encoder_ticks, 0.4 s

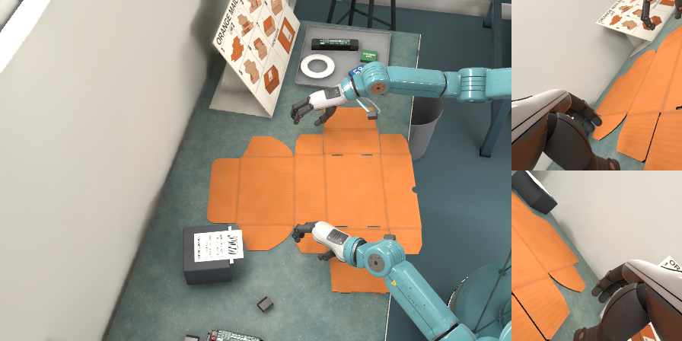R joints 60 23 -31 71 37 -42 -5, 754 -201 846, 45 7 -89, 82 37 44, 53, tips 15 13 125, 21 81 125, 4 81 125. L joints 58 42 -50 98 28 -42 27, 672 188 847, 45 -8 -89, -81 38 -44, 54, tips 15 -12 124, 21 -80 126, 4 -81 125. Torso joints 204. Base. Camera 577 889 2114, 18 -57 -80, -97 -23 -5
2725,2304,1700,2860,2464,1569,1988,53,15,13,125,21,81,125,4,81,125,2709,2520,1478,3159,2369,1567,2360,54,15,-12,124,21,-80,126,4,-81,125,204,0,0,2048

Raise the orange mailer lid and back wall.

2707,2300,1698,2846,2461,1599,1980,53,15,13,125,21,80,126,4,81,125,2686,2506,1477,3139,2341,1590,2364,54,15,-12,124,21,-81,126,4,-81,125,204,0,0,2048
